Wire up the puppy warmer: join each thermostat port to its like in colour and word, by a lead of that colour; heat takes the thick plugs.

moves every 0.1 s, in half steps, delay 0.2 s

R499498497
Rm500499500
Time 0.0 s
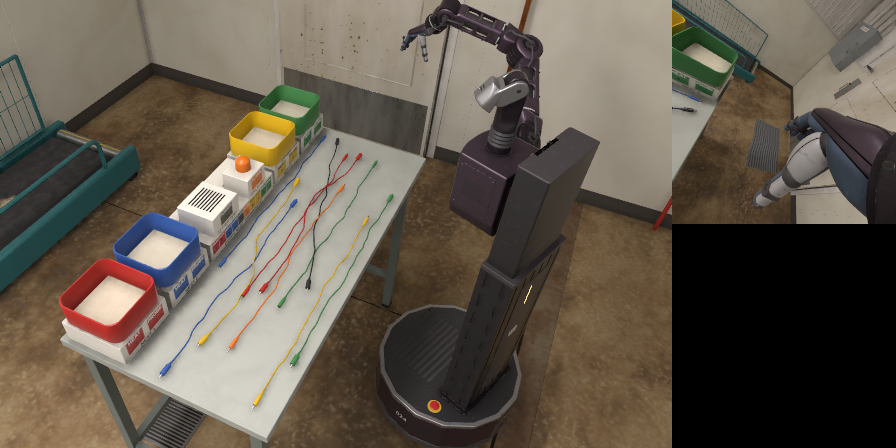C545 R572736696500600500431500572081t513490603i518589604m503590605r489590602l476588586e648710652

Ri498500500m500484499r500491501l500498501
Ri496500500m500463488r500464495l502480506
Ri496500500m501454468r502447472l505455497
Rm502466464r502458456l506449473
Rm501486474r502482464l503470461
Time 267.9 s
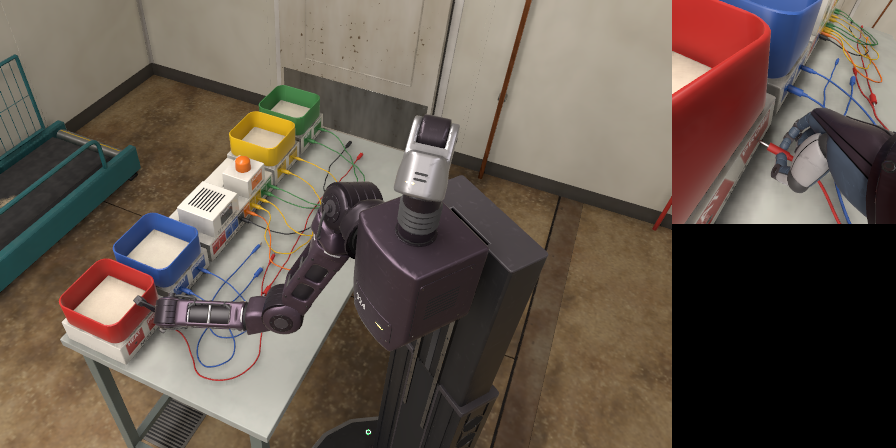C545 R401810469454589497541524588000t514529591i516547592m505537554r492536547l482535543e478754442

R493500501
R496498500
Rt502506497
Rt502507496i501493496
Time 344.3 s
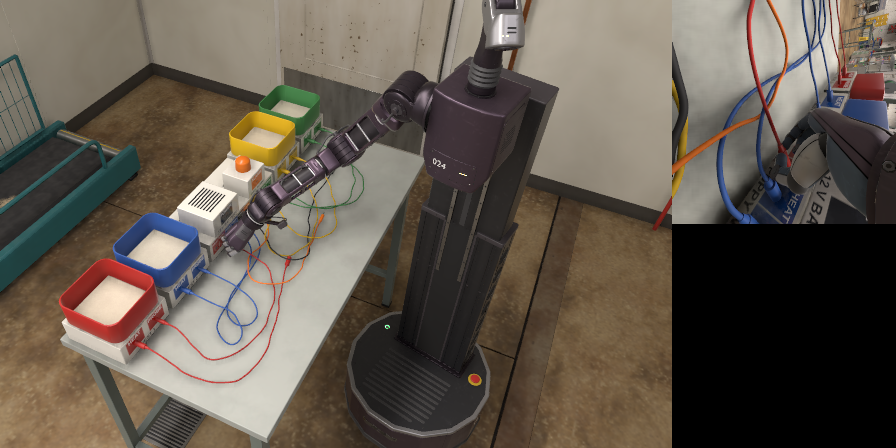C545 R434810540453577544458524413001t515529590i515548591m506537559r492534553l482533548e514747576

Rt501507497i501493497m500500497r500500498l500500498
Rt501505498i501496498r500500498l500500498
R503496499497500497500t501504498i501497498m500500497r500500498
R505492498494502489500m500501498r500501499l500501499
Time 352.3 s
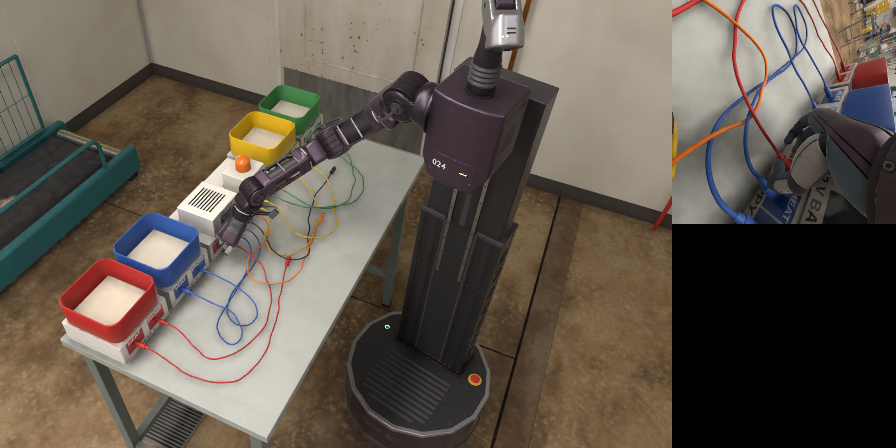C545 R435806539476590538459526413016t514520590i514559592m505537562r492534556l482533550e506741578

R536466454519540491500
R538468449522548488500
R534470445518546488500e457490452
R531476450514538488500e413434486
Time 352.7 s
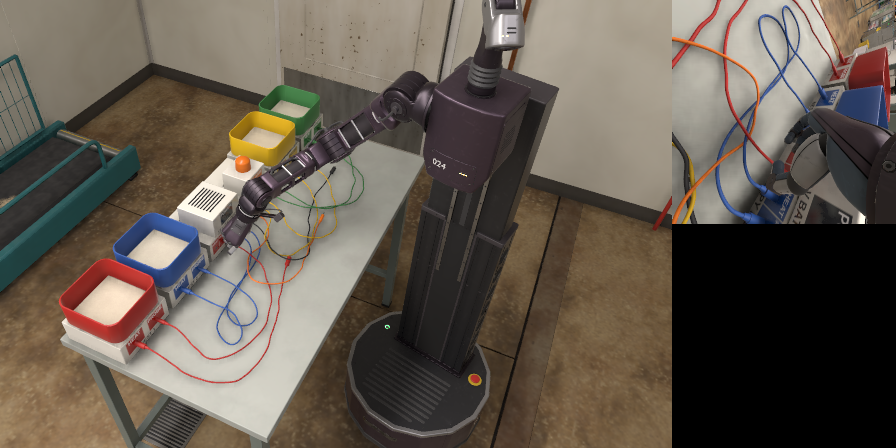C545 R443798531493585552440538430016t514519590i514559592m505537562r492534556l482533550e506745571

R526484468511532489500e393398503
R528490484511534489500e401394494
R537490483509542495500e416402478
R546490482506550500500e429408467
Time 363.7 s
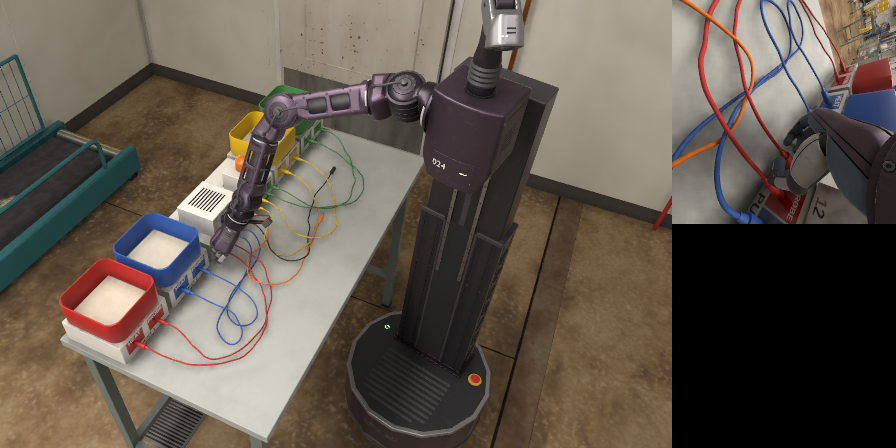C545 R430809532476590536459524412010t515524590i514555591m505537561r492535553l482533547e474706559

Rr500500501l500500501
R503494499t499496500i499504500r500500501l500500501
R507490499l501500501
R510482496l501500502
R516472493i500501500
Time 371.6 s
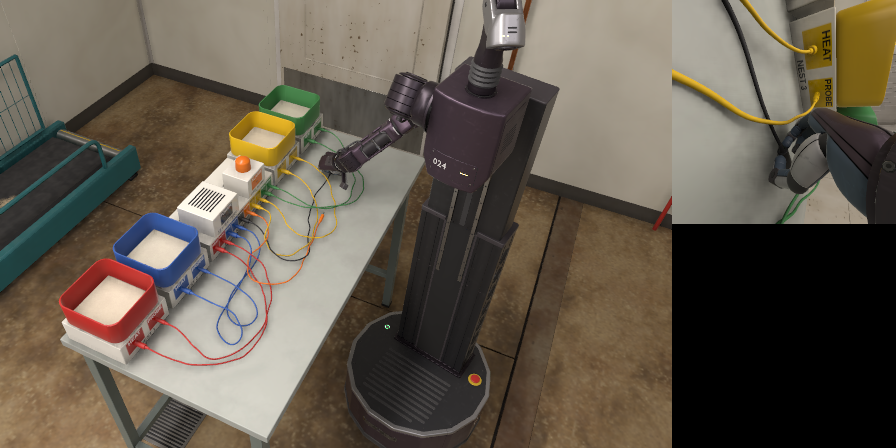C545 R506816634521581554407500537007t514524590i515549591m505537562r492534555l482533550e566731603

Ri500496500
Ri500498500
Rt500504499i500498499
Rt500509497i501494496m500500498r500500498l500500498
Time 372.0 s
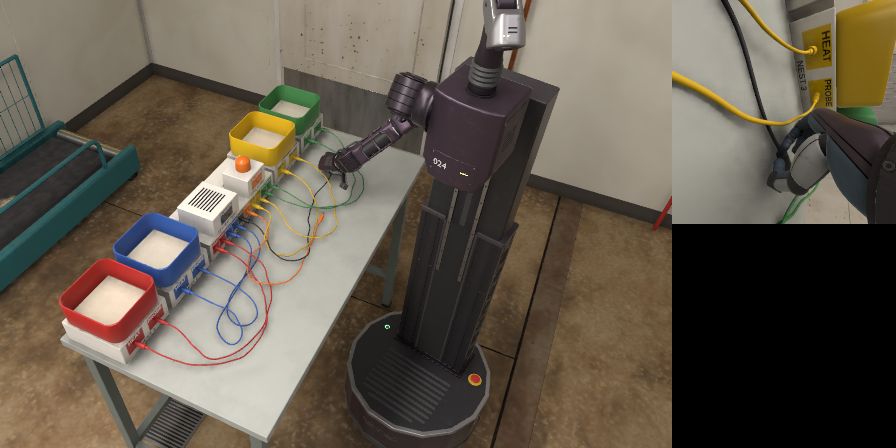C545 R506816634521582554407500537007t514521590i516546591m505537562r492534555l482533550e566731603

Rt501512496i502490494m500500497
Rr500500497
R502500496t501512494i503487491m500500497l501500498
R500494496t501513493i503485490r500500498
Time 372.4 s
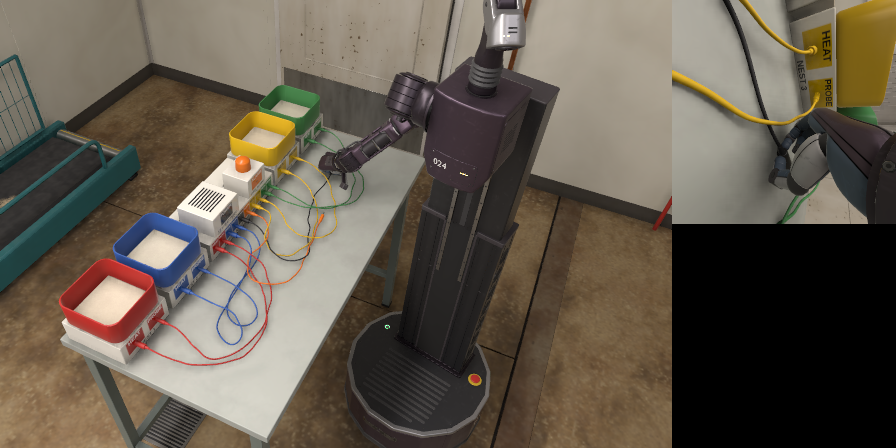C545 R506816634521582554407500537004t515525590i516546591m505537560r492534554l482533548e566731603

R498482490m500500497r500500498l500500498
R492462482500496500500r500500498l500500498
R486444471498492499500t500508496i502489493m500500497r500500498e506462526
R476430453499484497500t500504498i501492496r500500498l500500498e506456528
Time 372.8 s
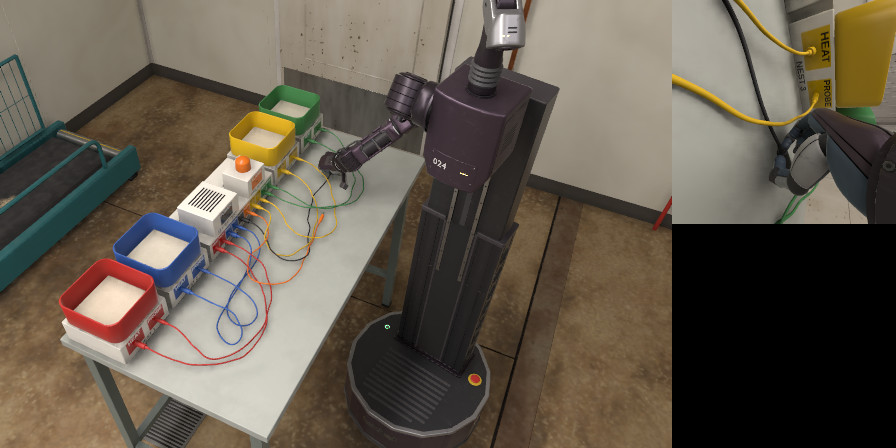C545 R506814633521582554407500536004t515526590i516547592m505537557r492534551l482533546e567730604

R463422437497474497500i501492495m500500498r500500498e507464520
R450418421496466494500t500506497i502490494m500501498l500501498e511476511
R445420412496460494500t501508496i503489493r500501499e505490504
R440430404496456494500t501509495i503487491e493502501
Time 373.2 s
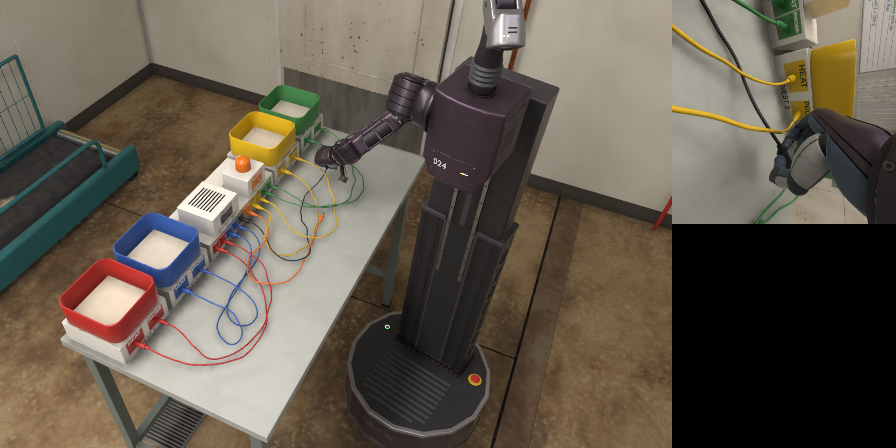C545 R500800624515582555403502524004t515526590i515547592m505537554r492534549l482533544e569723609

R435444400496452494500t501511494i503486490l500501500e486520492
R431464394497450492500t501513493i504485489r499501499e473544480
R429480389498448490500e463560469
R427490383498446490500e444556473
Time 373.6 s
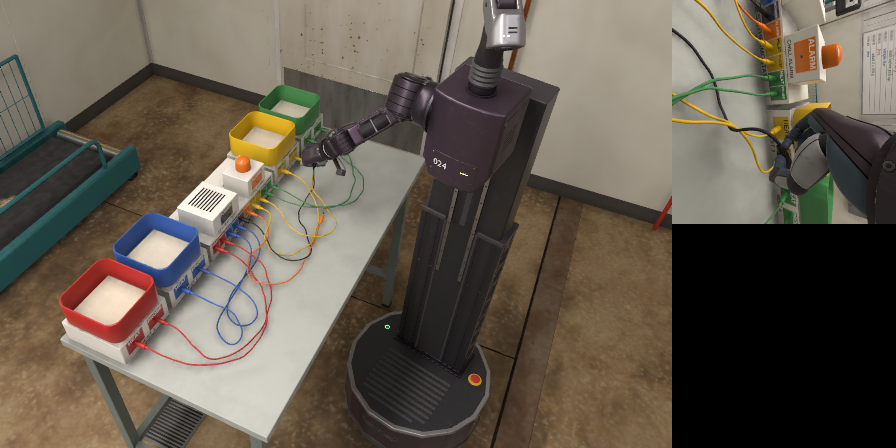C545 R488788605503583555400507494004t515526590i516546592m505538553r492535548l482535543e566726607

R426496381499444491500t501511494r500501499e420534489
R428500381499444491500t501509495i503487491l500500499
R429500380499444491500t501511494i503486489
R430498382501446492500t501512494i503485489
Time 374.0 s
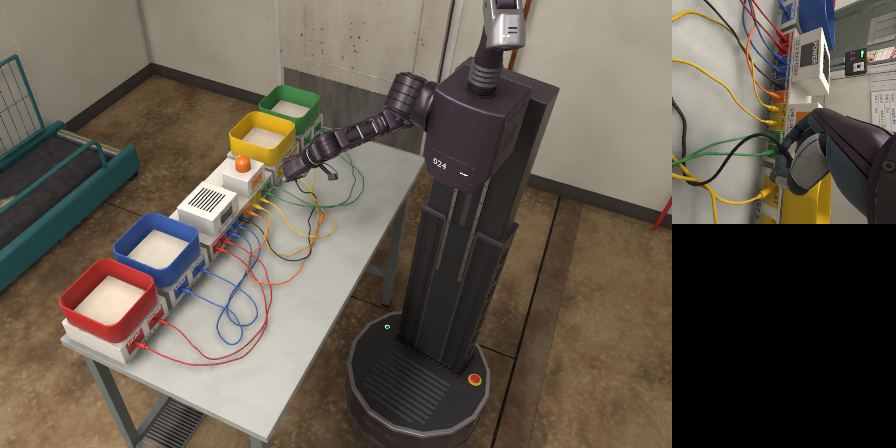C545 R473786583488584553410513459004t514526590i516546592m505538553r491536547l482535543e552734604

R428498381502446490500
R427500388504448491500
R428500397503450493500
R431506420502458494500
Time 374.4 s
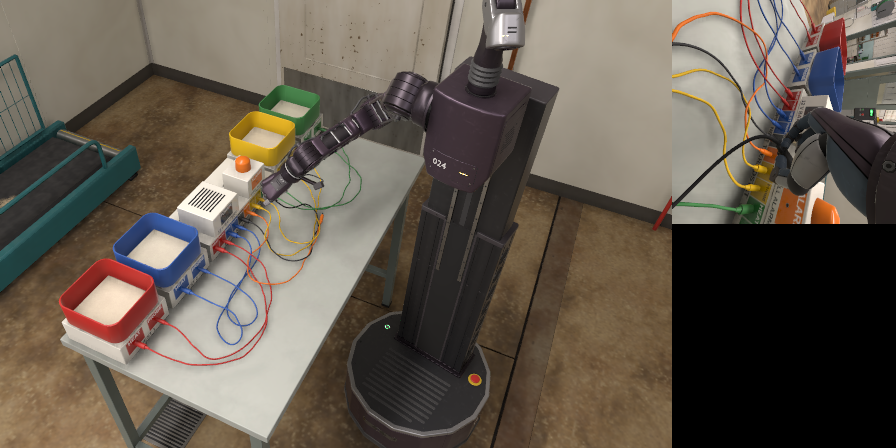C545 R458786559475585547432519429003t514526590i516546592m505538553r492536546l482535542e527733602

R439514444502466494500
R450520475502478496500
R463522495501486498500
R476518505
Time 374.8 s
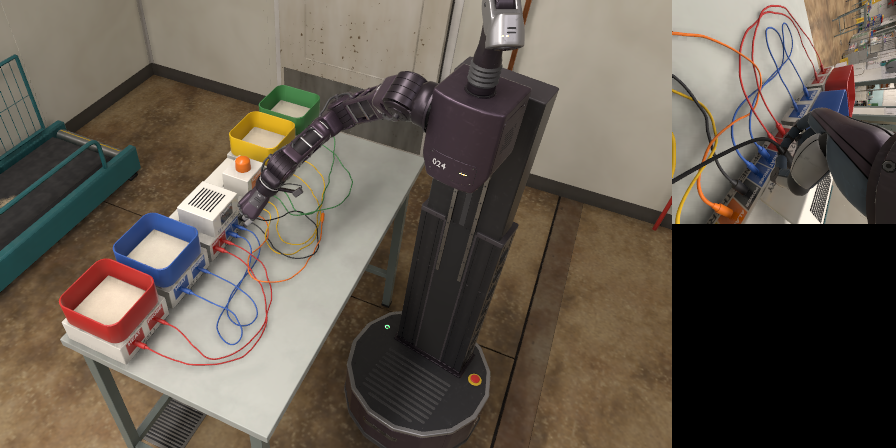C545 R443789545466585541456524413003t514526590i516546592m505538553r492536546l482535542e510729596

R487512505498496499500i503485489
Rt502506497i502489492
Rt501502499i501492495
R501500498
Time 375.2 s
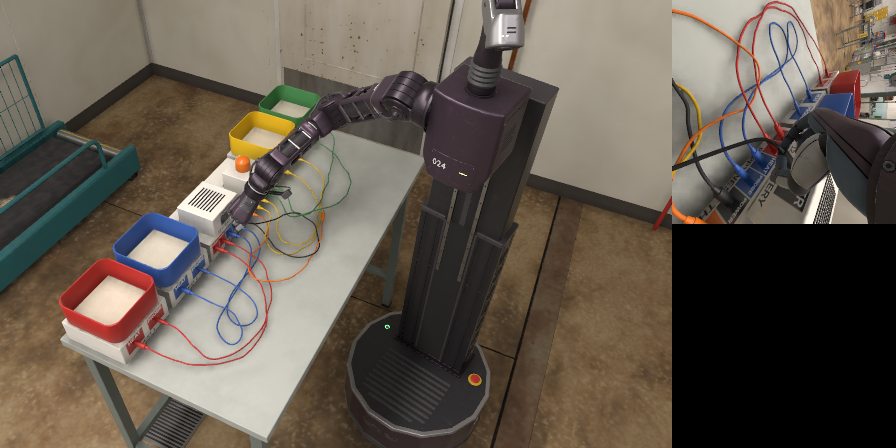C545 R440792546465585539459524412003t514526590i516546592m505538553r492536546l482535542e507728595

hold
Rt501503498
R500498500498502495500
R496498505495506487500
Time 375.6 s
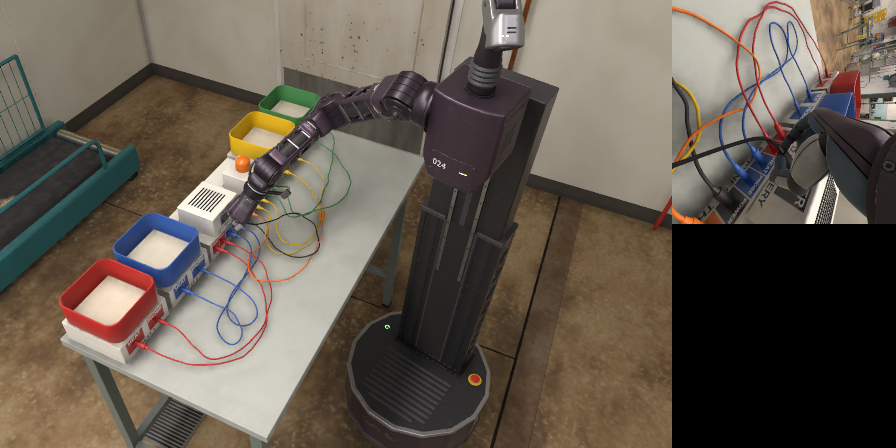C545 R440792546465585539460524412004t514526590i515546592m505538553r492536546l482535542e507728595

R491498507495506487500
R487498505
R490500504
R492498503
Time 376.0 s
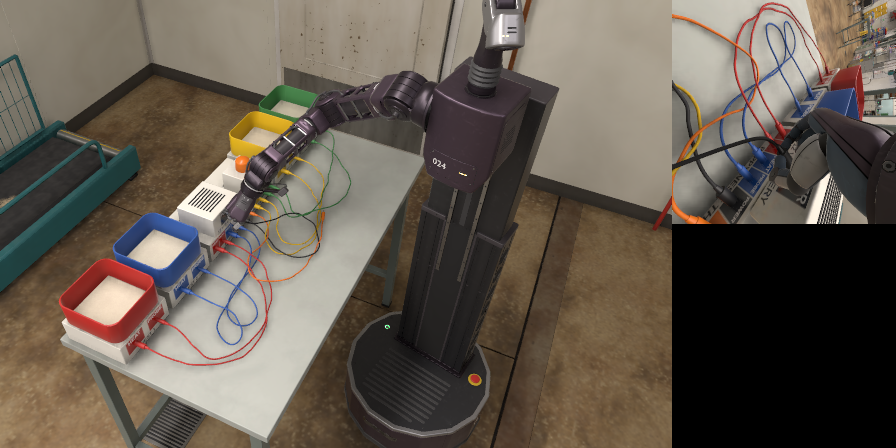C545 R438792547472588538459524412004t515526590i516546592m505538553r492536546l482535542e504726594

R493498501
R493498501
hold
Rt500504498i502491494
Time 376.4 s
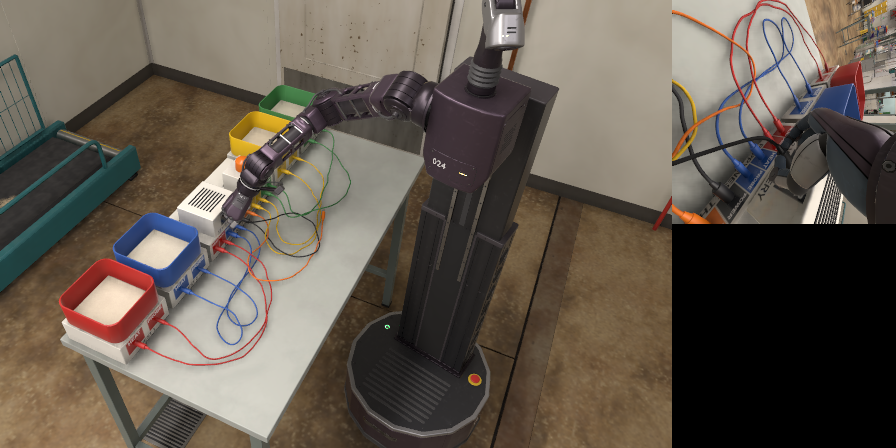C545 R437792548472588537459524412004t515526590i516547592m505538553r492536546l482535542e503725594

Rt500506497i502489492
Rt500508496i502488491
Rt500505497i501490493
Rt500503499i500492495
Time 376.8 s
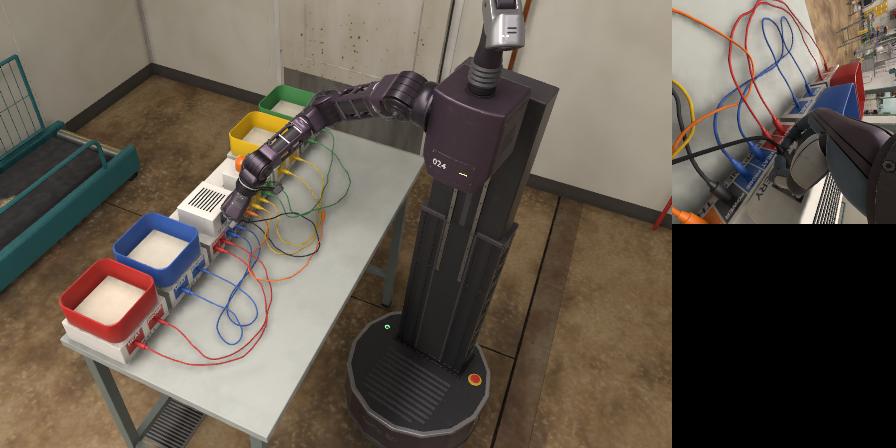C545 R436792548472588537459524412004t515526590i517546591m505538553r492536546l482535542e503725594

R501500498501500503500t500504498i500491494
R499500497504498510500t500505498
R499500497509494519500t501507496i503488492
R501498498512492524500t501509496i503487491
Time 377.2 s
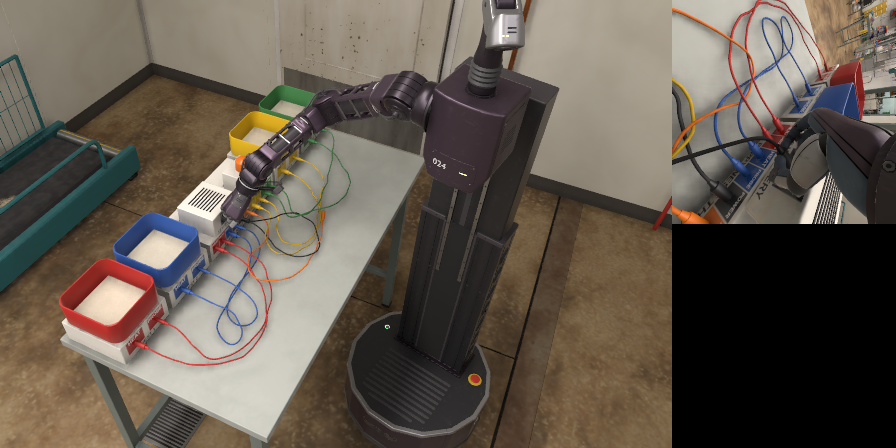C545 R436792548471588538458524412004t515526590i516547591m505538553r492536546l482535542e504726594

R500498500511494522500t500510495i503486490
R491496505507496514500t500505498i502490494
R485498511t500506497i502489493
R479498513t500508496i502487491
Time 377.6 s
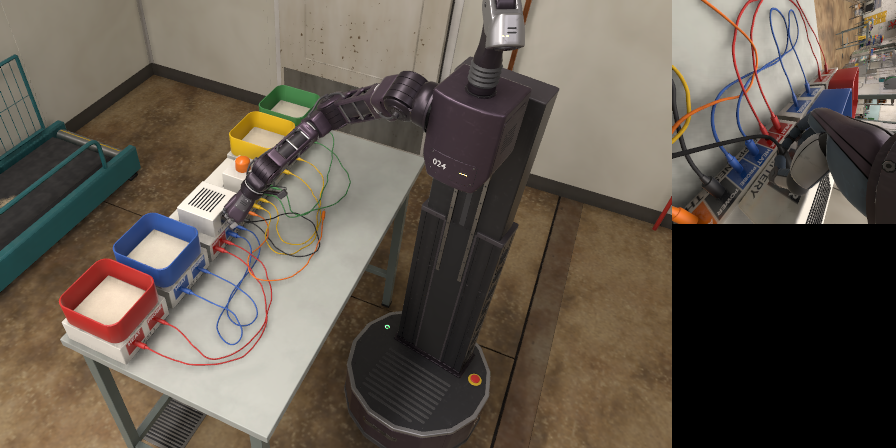C545 R436792548458580542459524412004t515526590i516547591m505538553r492536546l482535542e508729594

R481498514t499510495i502486489
R485498511t500512495i503484488
R491496505t500513494i503482486
R493496501t500514494i504482486
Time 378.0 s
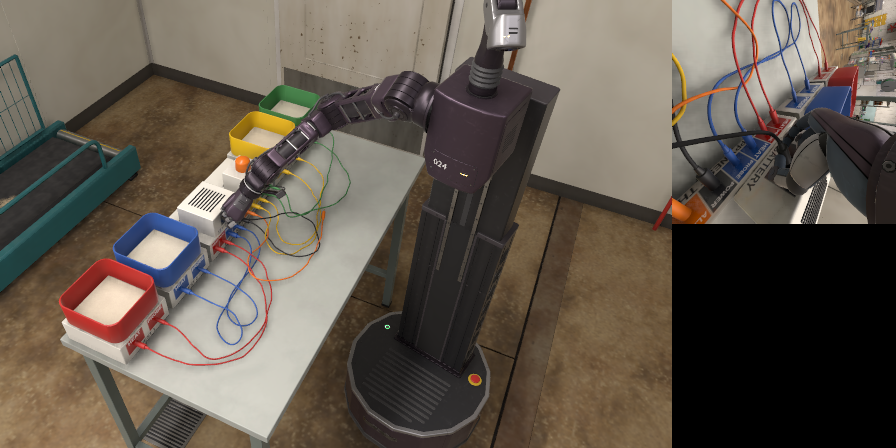C545 R433792550457580542459524412003t516527589i516547591m505538553r492536546l482535542e506728594

R496496498
hold
Ri504482485
R496496500
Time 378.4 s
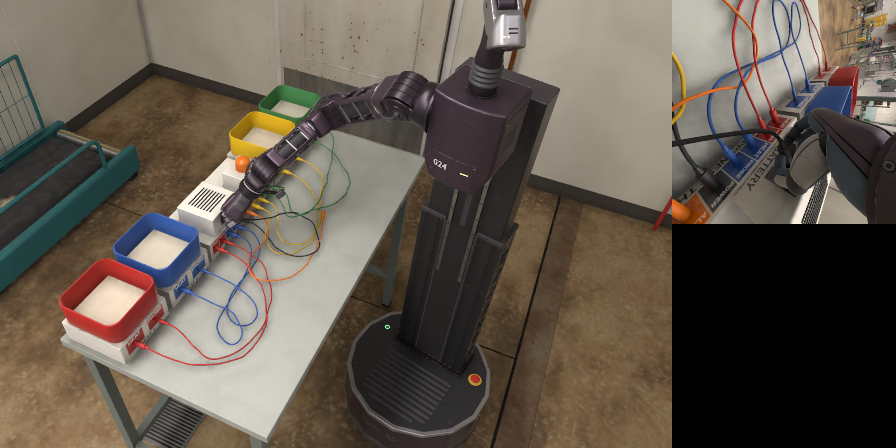C545 R433792550456579542459525412003t516527589i516547591m505538553r492536546l482535542e507728594

hold
Rt500513495i504483487
R498498499t500506498i502491495
R501498498t500499500i500501500
Rt500497500i498503500
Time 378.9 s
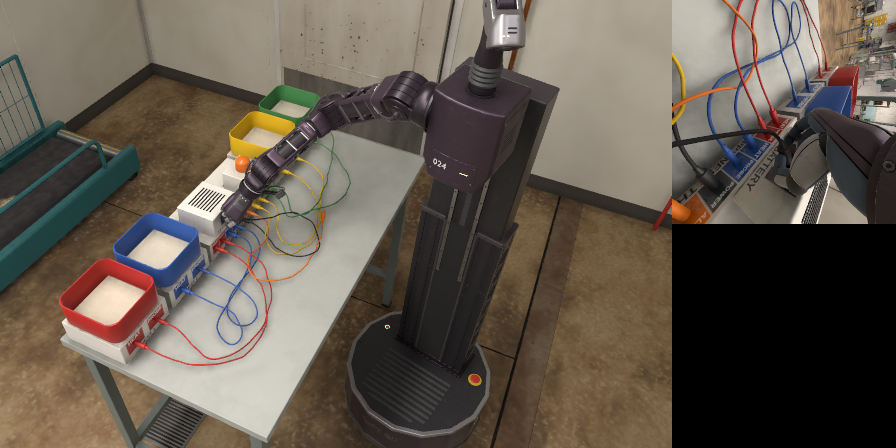C545 R433792550456579543459524412003t516526589i518546591m505538553r492536546l482535542e507728594

Rt499495501i495505500
R507500494497502492500t499496500
R515498489491506481500t499499500i499504500m500500501r500500501l500500501
R518498488487508473500t499502500i499504500m500499505r500499503l501498502
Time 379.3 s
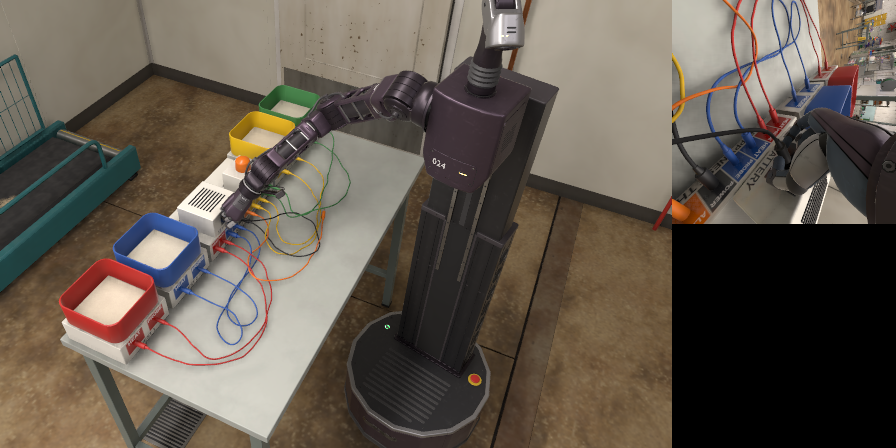C545 R433792549458580542459524412010t516522590i515551592m505538553r492536546l482535542e506728594

R518498488486508471500r500497504l500499503
R515498491489506478500m500500505r500498505
Ri500501500m500500504l500500502
Rt500501500r500500503
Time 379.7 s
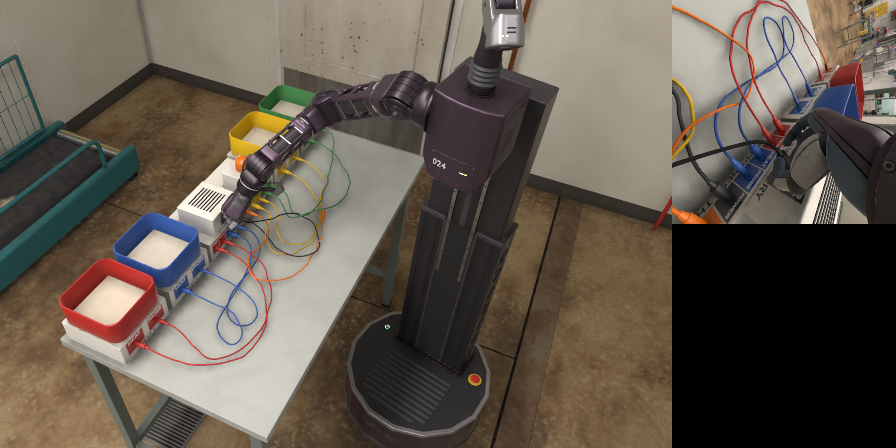C545 R437792547474589537459524412010t515523590i515555592m505537558r492534551l481534545e503724594

Rl500500501
Rm500500502r500500502l500500501
R501500498t500504500i501495500r500500502l501499504
R503502499
R504502502501498498500i500495500
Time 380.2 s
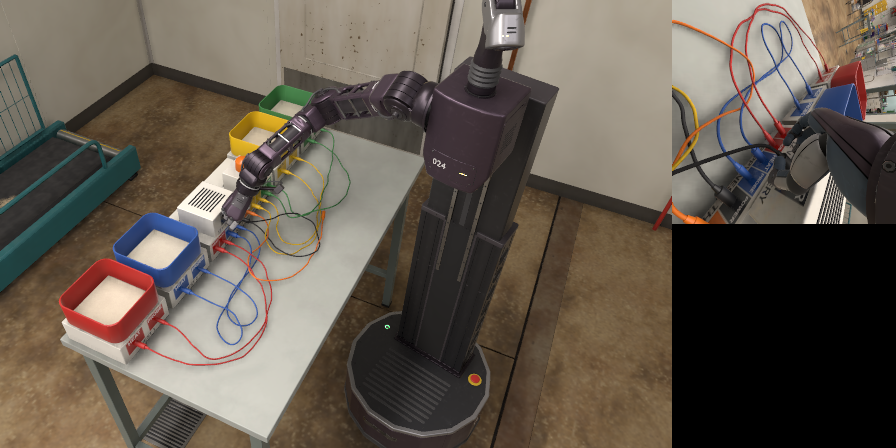C545 R438792547475590536459524412008t515525590i515554592m505537562r492534555l482533548e503724594

Rt499498500i500495500
Ri500495500
R503500499i501495500
R501500498i501495499
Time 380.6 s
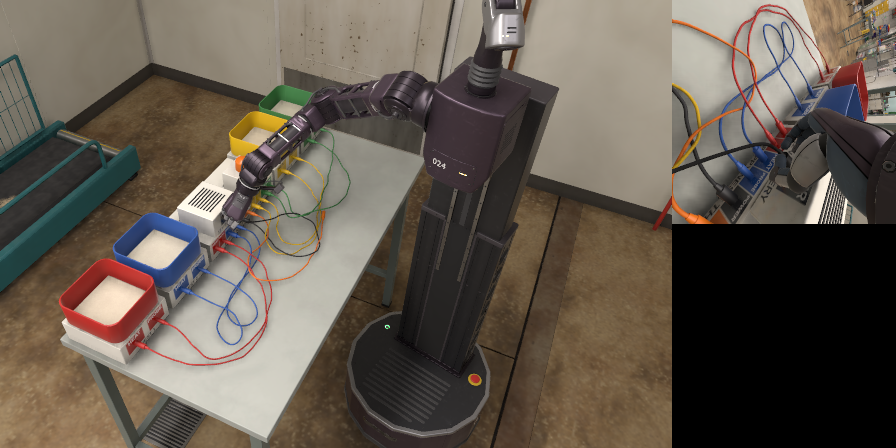C545 R438792548476590536460525412004t514525590i515547592m505537562r492534555l482533550e503724594

R496498498t501503499i501498498
R492496499t501509497i501494496m500500498r500500498l500500498
R486496503t502513495i502491494m500500497
R479496509t500513494i502490494r500500497l501500498
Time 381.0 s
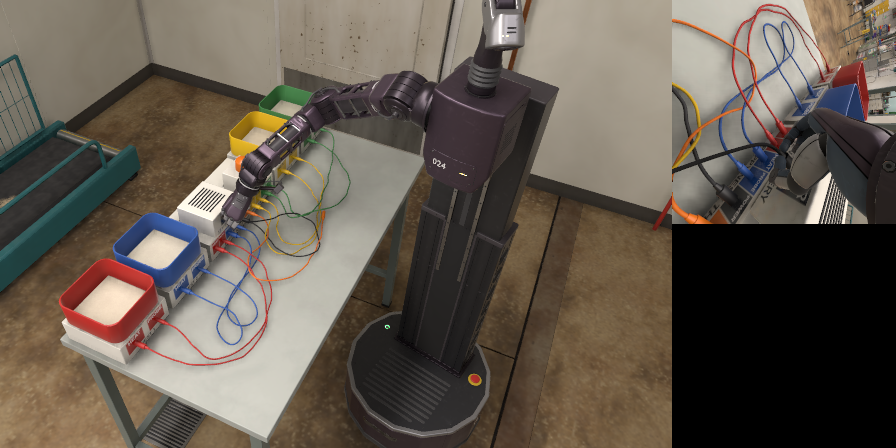C545 R438792548476590536460525412002t516526590i516543590m506537562r492534555l482533550e502724594

R472496515t500513494i502489494m500500497l501500498
R474498515t501513494r500500498
R474498515i502488493m500500497r500500498l500500498
R477498514499502502500r500500498l500500498
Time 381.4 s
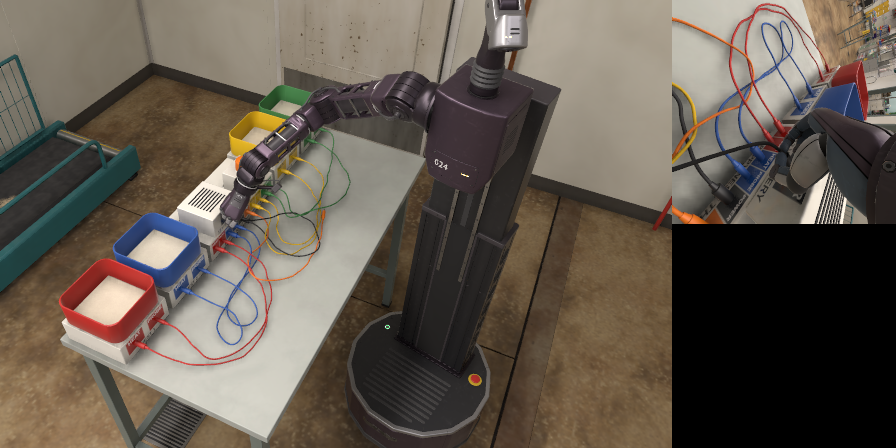C545 R436792548476590536460525412000t516529589i517543591m506537558r492533552l483533547e501723593

R485500509
R491500505t500513494m500500498r500500498l500501498
hold
hold
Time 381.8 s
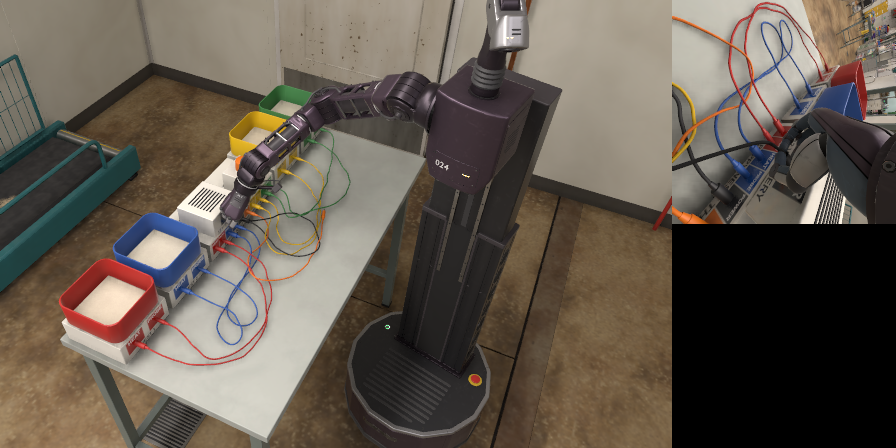C545 R436792548475590536460524412000t516529590i517544591m506537555r492533550l483533545e501723594

R491498507i502487492m500501498r500501499l500501499
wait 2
R494498504t500510495i502490494m500500501r499500501l500500501
R500498500t499502499i500501498m500499505l500499503
R503494499t499494501i499511500m500499507r500500505l500499505
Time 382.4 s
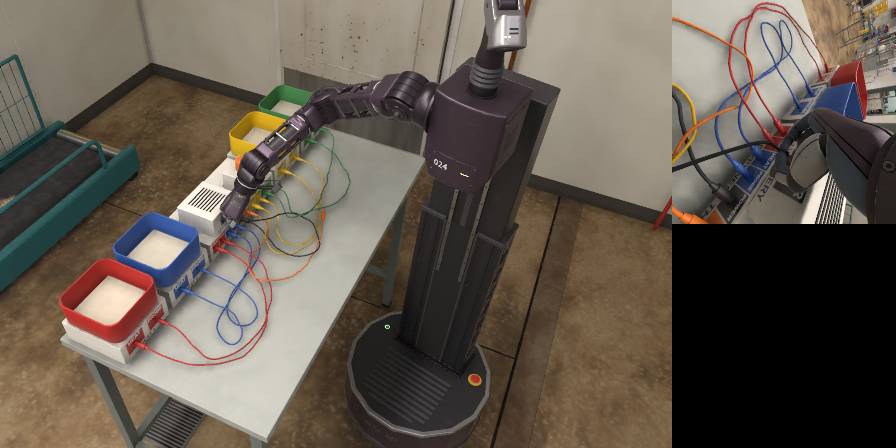C545 R436792548476590536459524412000t516529590i516544591m506538553r492534548l482535543e501723594

R506486496t499491502i499514500m500499505
R514480497502502496500t498490502i498513501m500500505l500499503
R528478505505506493500t499496500i499506500r500500502l500500502
R545488523509516489500i500501500
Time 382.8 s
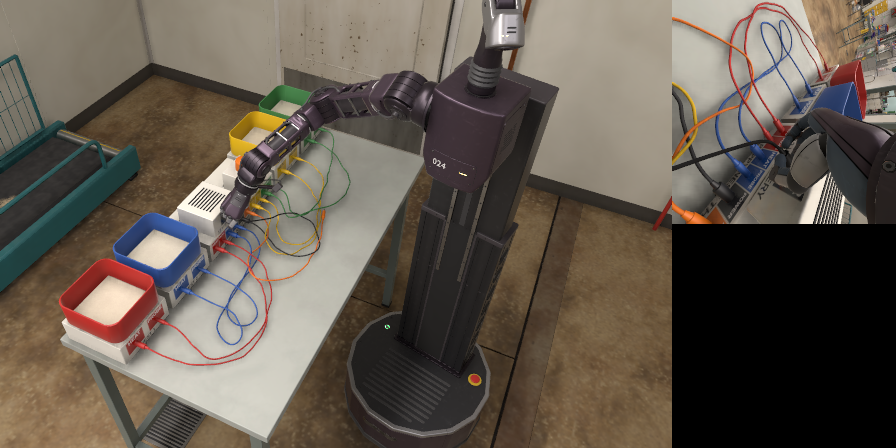C545 R437790548476590536459524412011t515523591i515555591m506536559r492534553l482533548e502722595

R562504543511526483500i500499500r500500502l500500501
R573516554509538482500
R578520556508544486500
R583516551504550495500i500499500
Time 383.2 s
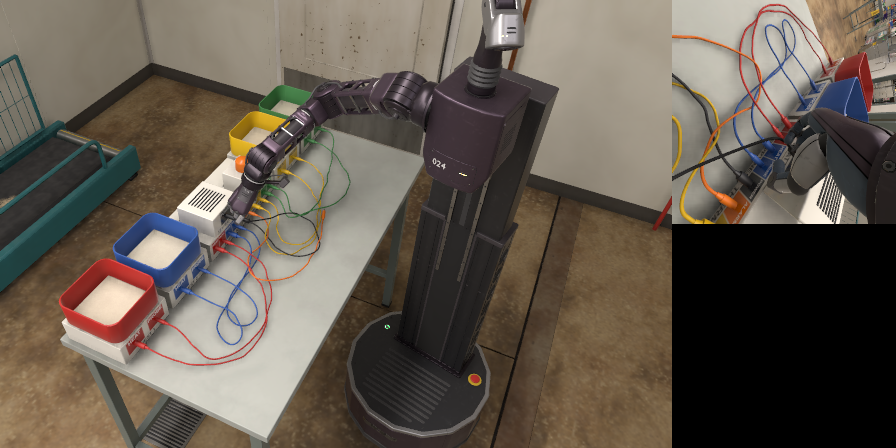C545 R447789554489589543451533419014t514521591i514558591m506537562r492534555l482533550e507722600

R581508544502554505500
R580504537502556512500
R577504534503556514500
R572512530504552517500
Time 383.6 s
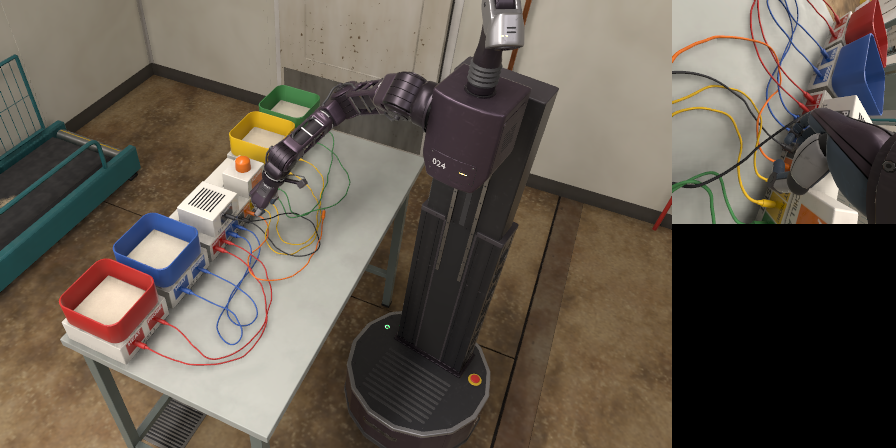C545 R463792564506589546427535441014t514521591i514557591m506537562r492534555l482533550e524728605

R570522525505552519500
R566534519508550523500
R563540515510550524500
R561542514512550524500
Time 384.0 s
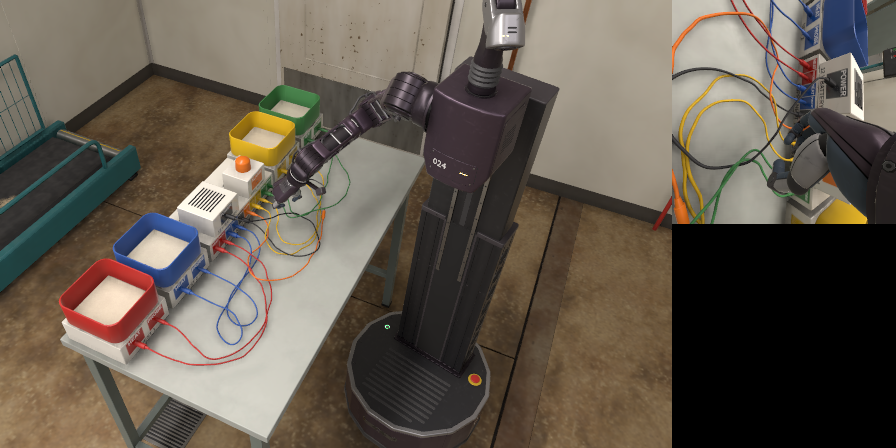C545 R477795570512589544407526472014t514521591i514557591m506537562r492534555l482533550e543736602

R561542514516550524500
R558542511518548520500
R554538510518544518500
R542530509515536515500
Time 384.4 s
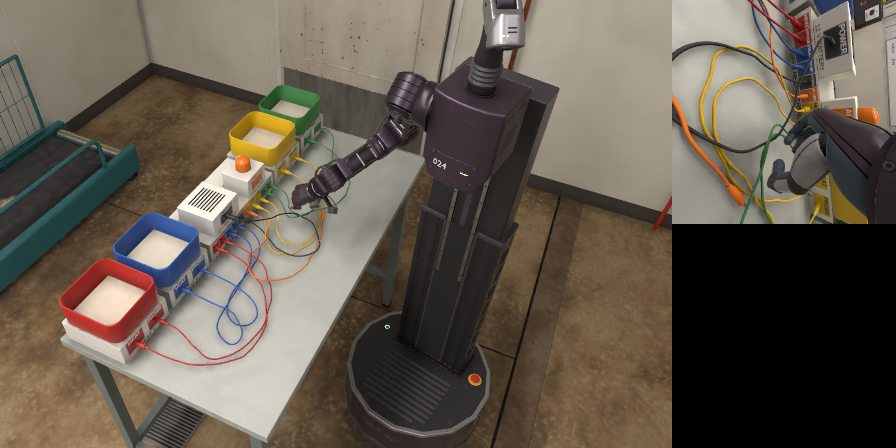C545 R489803573513587547401511507014t514521591i514557591m506537562r492534555l482533550e560746590

R528522505511524509500e529520456
R514512502507514505500e517514470
R506504500
hold
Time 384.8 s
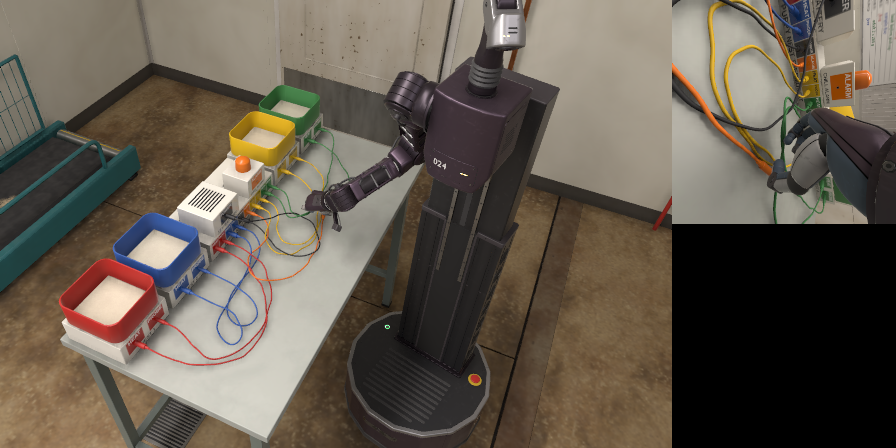C545 R497808575516584552404501529014t514521591i514557591m506537562r492534555l482533550e566750581

hold
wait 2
R500500496
R498500495
hold
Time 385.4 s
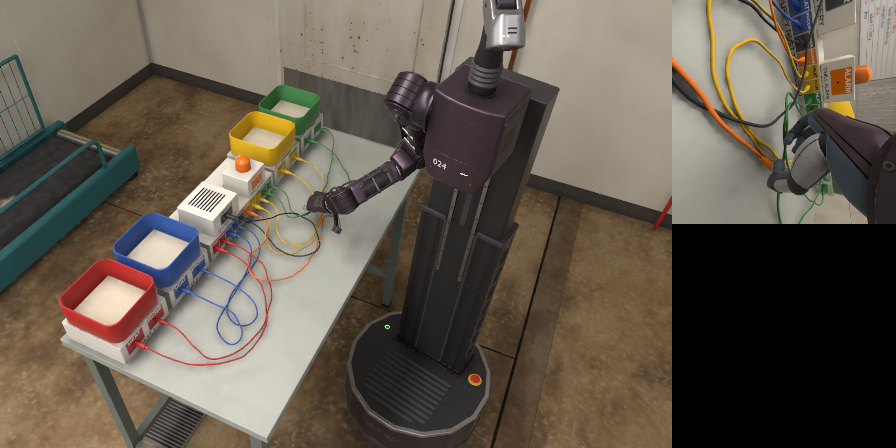C545 R497809575517584552405500531014t514521591i514557591m506537562r492534555l482533550e567750581

hold
hold
R508508508500484500500t500502500
R515518517500468500500t501504499i501496499m500500499r500500499
R519528523498464499500t500503500i500497500m499500500r499500500
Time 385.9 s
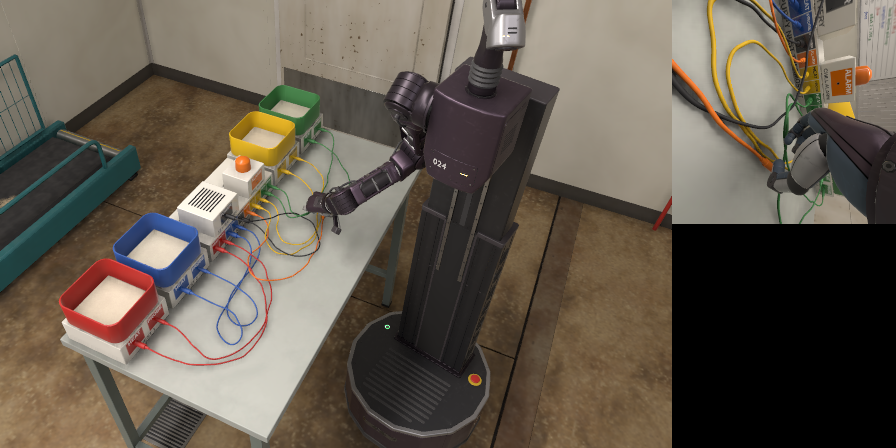C545 R497809575515584552404500528013t514521591i514557591m506537562r492534555l482533550e567750582

R515528517498474499500t500504499i500496499
R514522508500484500500t500501500i500499500m500500501r500500501
R513512499t501503499i501496499m500500499r500500499
R517506496t500499501i500500501m500500501r501500500e507494505
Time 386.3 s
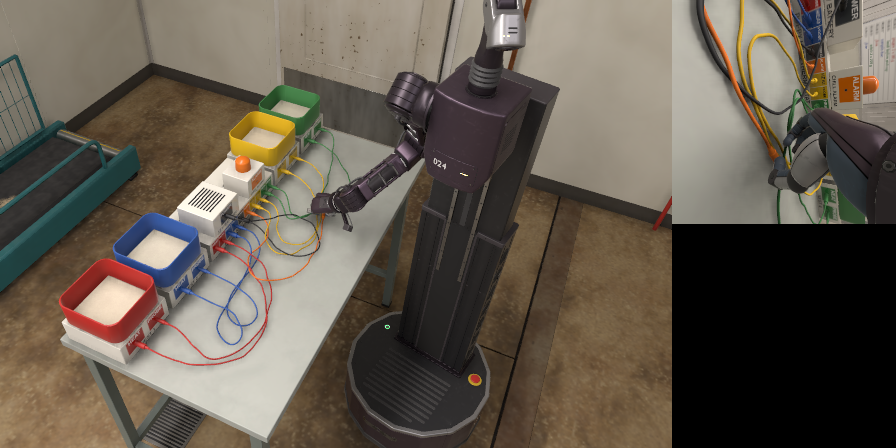C545 R500814579505584554400500509007t514526590i515554591m505536562r491534555l482533550e570745588

R521504496t500503499i500496499m500500499r500500499e502492510
R519506497t500498501i500502501m500500501r500500501e497492512
R512508498e492494510
Ri500503501
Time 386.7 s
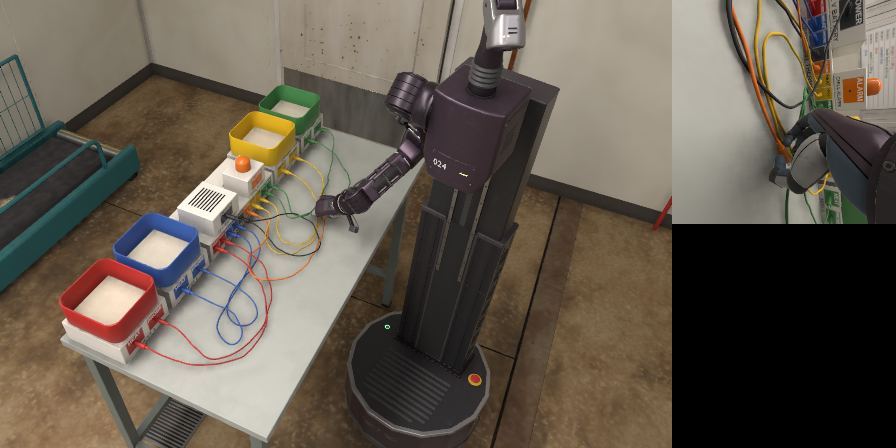C545 R503815579505584554400500508005t515527590i515552591m505536562r492534555l482533550e571743590

Rt500499500i499501500
R502502496
hold
hold
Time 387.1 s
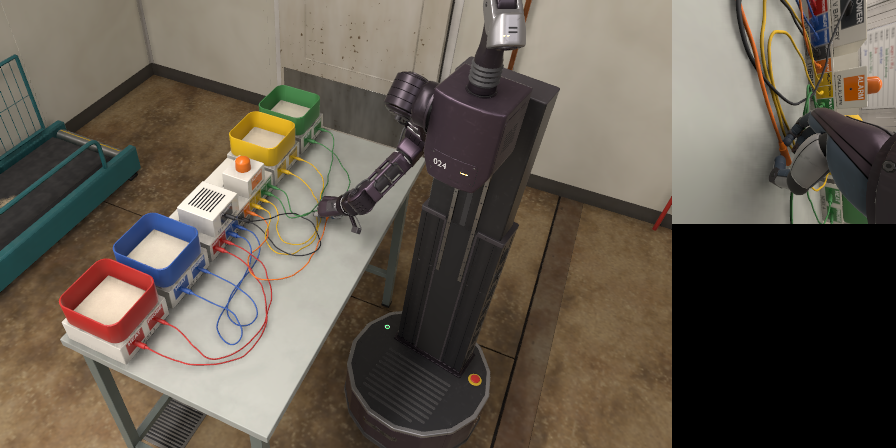C545 R504816579504584554400500508008t514525590i515554591m505536563r492534556l482533550e570743590

R501502498t500504500i500496500
hold
R501504498i500495500
Rt500502500i500495500
